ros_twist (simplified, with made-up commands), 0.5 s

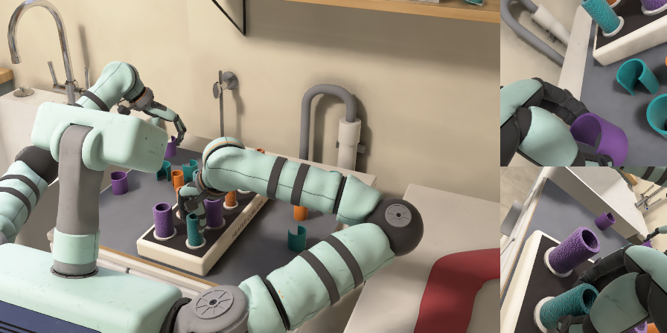R 411 -54 950, 1 1 -100, 50 86 2, 26, tips 13 19 104, 18 57 105, 3 57 105. L 729 176 932, 0 1 -100, -54 84 1, 38, tips 13 -14 105, 18 -64 105, 3 -64 105. Base. Camera -369 -474 1591, 81 31 -50, 36 -93 -1

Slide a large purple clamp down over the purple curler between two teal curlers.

right_twist: {linear: {x: 0.008, y: -0.006, z: 0.047}, angular: {x: 0.00, y: 0.00, z: -0.09}}
right_gripper: {position: 0.036}
right_thumb: {thumb_x: 0.000, thumb_y: -0.011, thumb_z: 0.000}
right_index: {index_x: 0.000, index_y: 0.014, index_z: 0.000}
right_middle: {middle_x: 0.000, middle_y: 0.018, middle_z: 0.002}
left_twist: {linear: {x: -0.083, y: -0.164, z: 0.135}, angular: {x: -0.01, y: -0.02, z: 0.32}}
left_gripper: {position: 0.025}
left_thumb: {thumb_x: -0.004, thumb_y: 0.032, thumb_z: 0.008}
left_index: {index_x: 0.001, index_y: -0.022, index_z: 0.006}
left_middle: {middle_x: -0.001, middle_y: -0.011, middle_z: 0.004}
cmd_vel: {linear: {x: 0.000, y: 0.000}, angular: {z: 0.000}}
